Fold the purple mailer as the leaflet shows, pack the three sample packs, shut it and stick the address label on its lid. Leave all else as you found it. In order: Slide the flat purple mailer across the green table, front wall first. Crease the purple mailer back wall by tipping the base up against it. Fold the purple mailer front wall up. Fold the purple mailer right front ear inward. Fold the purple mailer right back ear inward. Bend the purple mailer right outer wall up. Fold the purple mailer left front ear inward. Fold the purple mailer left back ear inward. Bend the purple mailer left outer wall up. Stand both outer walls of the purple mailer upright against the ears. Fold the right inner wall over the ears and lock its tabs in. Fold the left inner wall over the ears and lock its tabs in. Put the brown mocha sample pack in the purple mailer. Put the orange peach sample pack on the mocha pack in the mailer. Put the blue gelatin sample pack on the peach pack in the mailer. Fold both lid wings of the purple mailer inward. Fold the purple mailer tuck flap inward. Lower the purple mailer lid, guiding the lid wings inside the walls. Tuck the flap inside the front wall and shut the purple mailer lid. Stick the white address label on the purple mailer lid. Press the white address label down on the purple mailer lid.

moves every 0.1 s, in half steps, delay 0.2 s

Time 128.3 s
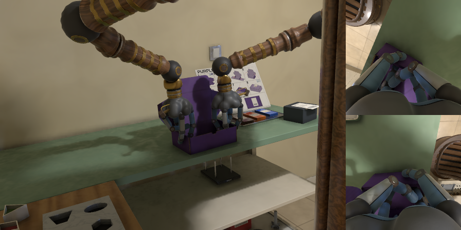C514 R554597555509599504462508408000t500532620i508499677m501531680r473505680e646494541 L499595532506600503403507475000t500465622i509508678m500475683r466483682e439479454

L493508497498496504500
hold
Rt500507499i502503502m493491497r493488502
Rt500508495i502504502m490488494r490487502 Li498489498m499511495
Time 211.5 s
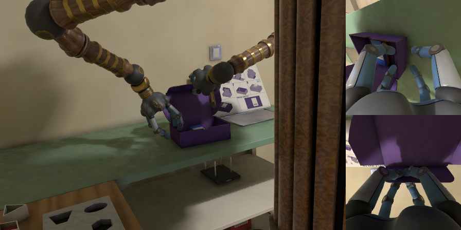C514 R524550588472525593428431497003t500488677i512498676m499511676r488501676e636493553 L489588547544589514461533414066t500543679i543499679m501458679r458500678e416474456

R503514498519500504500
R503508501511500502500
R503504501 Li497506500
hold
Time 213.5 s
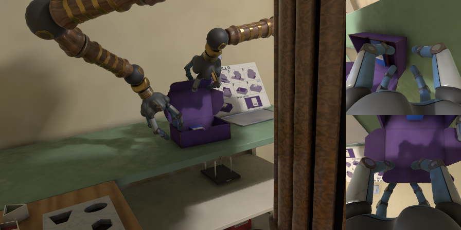C514 R526545579479569569418449526070t500454679i544500678m500544679r456500679e640484555 L489589546544589514461533414070t500546679i545499678m501456678r454500679e416474456

R528494506462496493500i501500500 L505506497i504509502m493494503
R533496507462496496500 L505496497499502506500i504509502
R555494515467494504500 L498474494500504507500m500499500
R579494523474490512500e606514477 L485452491502506506500i501503500m504503499
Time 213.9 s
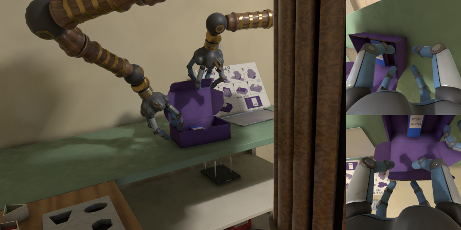C514 R531545578482587547415463537072t500454679i545500679m500545679r455500679e646481556 L489588546544589513461532414075t500546679i547503680m496451681r454500679e416474456

R589498531479488516500e615516469 L452450481504510507500i498496499m505503498e485466469
R584502534483484514500e602518466 L419462474506514506500i497493498m503503498e481480453
R573510536485474510500e579516468 L402470484506518506500i497494499e484492456
R565516539489466505500 L405470504507522507500e492496477
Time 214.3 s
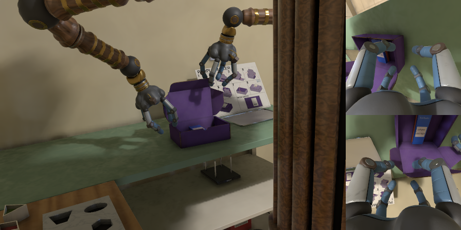C514 R544544583474592530415463538072t500454679i546500679m500545679r455500679e666483551 L484581545541591512456531416073t500546679i549507680m499453680r454500679e414467453

R558522541491464501500 L421460536509526506500e502498506
R548526541491464501500 L440452565509528506500i500499500e512500537
R530528535488464500500 L461450584510530508500e521500558
R514526529487464501500 L479452590510530508500e528504573
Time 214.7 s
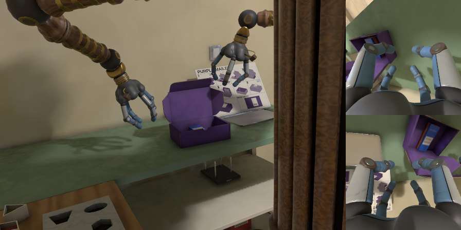C514 R559548591464593512409463518072t500454679i546500679m500545679r455500679e681485545 L462572547538592511439534428072t500546679i546501679m500455679r454500679e411465446

R498526523486464500500 L500464581508532505500e534508578
R490526521486466500500 L518476569504534500500e541512586
R481526519486466500500 L533488555501534497500e546522587
R480530520486466500500 L541498542495534496500e552530585
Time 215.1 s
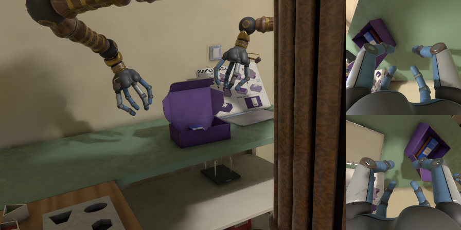C514 R560554597463593492407463497072t500454679i546500679m500545679r455500679e677488546 L458564566538592508423536447072t500546679i546500679m500455679r454500679e416465459

R478528521487466499500 L545500537493534493500e560530590
R479526518487468499500 L546500535493534493500
R483520514490476499500 L537500528495526496500
R491512508494484499500 L524500518496518498500
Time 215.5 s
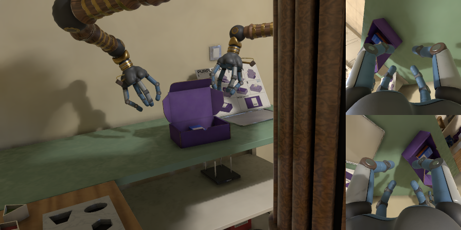C514 R556561602468590472411461478072t500454679i546500679m500545679r455500679e660489551 L467563575543590493414539468072t500546679i546500679m500455679r454500679e427470476

R498504501 L510498505
R501498497502498499500
R502498496
hold
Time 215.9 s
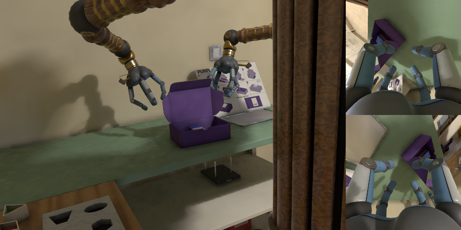C514 R554563604472589465413461470072t500454679i546500679m500545679r455500679e648489554 L471563579543589486411540477072t500546679i546500679m500455679r454500679e435473486

R501500497 L504500500
R492504495498498501500 L513504501497500499500
R483508492496498500500 L522510500494498499500
R474514486493500497500 L529514493493494500500
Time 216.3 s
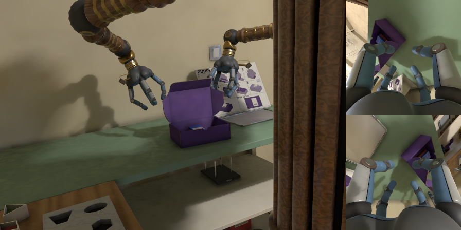C514 R554563603472589465413461470072t500454679i546500679m500545679r455500679e648489554 L471563579543589486411539477072t500546679i546500679m500455679r454500679e435473486

R472516478492504495500 L530514488489486502500
R485510474493516493500 L523510480488478503500e505500504
R500502474495526489500 L514502477492472505500e490492492
R503494475505530492500 L519492481501472509500e477482475
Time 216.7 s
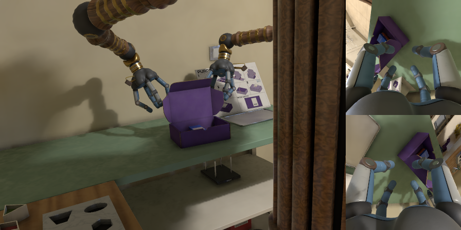C514 R549566601473588461412461472072t500454679i546500679m500545679r455500679e641491554 L476566578544588483413538470072t500546679i546500679m500455679r454500679e437475488

R489490472514528496500 L531488485511476510500e473476472
R480488472518518503500e535494499 L536486493517486508500i500499499
R474488481518508505500e518496498 L533488503518496505500
R479494490512502504500i500502501e503502498 L525494505514502503500
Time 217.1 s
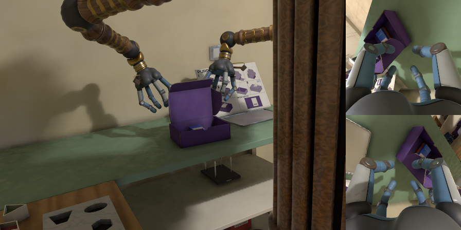C514 R546566595471591471406467491072t500454679i546499679m500545679r455500679e650492553 L482566574541591494419533452072t500546679i546501679m500455679r454500679e431469482

R484498494508500505500 L518496505508502502500
R492498495
R498498497501500502500i500504500 L504498500503500501500i501497501
Ri501504500 Li501496501
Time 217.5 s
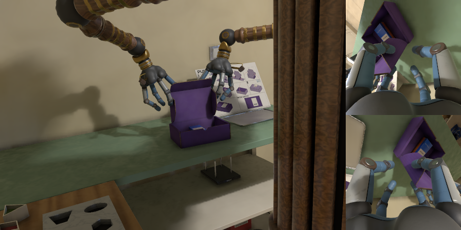C514 R542565593468592480407465489072t500454679i545498679m500545679r455500679e654491552 L486565576538592501417535456072t500546679i545502678m500455679r454500679e429466480

Ri501504500
R501498494i501505500 Li501496501
R502500492506498501500 L507502493506502501500i501495501
R504502483512494504500 L510504486511506502500
